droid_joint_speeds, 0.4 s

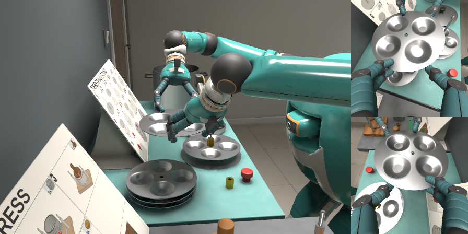R joints 119 67 -73 97 -60 58 -121, 552 -34 1060, 15 65 -75, 99 -12 9, 64, tips 0 -41 146, 12 40 146, -12 40 146. L joints -48 141 83 84 -37 61 -149, 554 137 1061, 14 -64 -75, -99 -8 -11, 64, tips 0 41 145, 12 -40 146, -12 -41 147. Torso joints 401. Base. Camera 726 766 1356, -20 -91 -36, -98 22 -2

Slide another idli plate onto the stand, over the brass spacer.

[-0.01, 0.63, 0.02, 0.65, 0.19, -0.05, -0.04, 0.49, 0.000, -0.002, -0.002, 0.000, 0.000, 0.000, 0.000, 0.000, 0.000, 0.28, -0.14, -0.06, 0.79, -0.22, -0.42, 0.67, 0.49, 0.000, 0.000, 0.000, 0.000, -0.002, 0.003, 0.000, 0.000, 0.000, -0.002, 0.000, 0.000, 0.000]
